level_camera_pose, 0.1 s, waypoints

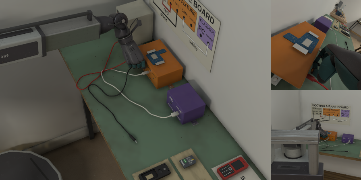R 6 1111 1127, 12 97 21, 46 13 -88, 0, tips 19 37 105, 19 56 104, 7 33 70, -8 29 65, -16 31 57. Camera 1994, -1 75 66, 100 1 0
R502778532512597521546513412000t500500500i500500500m500500500r500500500l500500500

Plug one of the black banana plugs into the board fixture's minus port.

R501778532512597521546514412000r500500499l499500500
